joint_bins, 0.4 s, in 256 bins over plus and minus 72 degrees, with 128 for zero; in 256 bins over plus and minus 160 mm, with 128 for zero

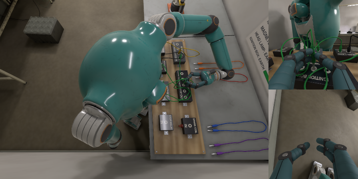R joints 22 -1 125 24 91 41 20, -128 -315 360, -67 7 -74, -38 82 43, 17, tips 0 -18 145, 12 16 146, -12 16 146. L joints 55 65 -68 84 154 -102 -36, 274 216 876, -76 -65 -3, -64 76 -9, 4, tips 0 12 145, 12 -9 146, -12 -10 146. Torso joints 452. Base. Camera 193 -199 1580, -22 29 -93, 86 50 -5

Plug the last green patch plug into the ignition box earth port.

128 128 128 128 128 128 128 34 128 128 128 128 128 128 128 128 128 127 126 128 124 127 126 126 0 128 128 128 128 128 128 128 128 128 128 128 128 128
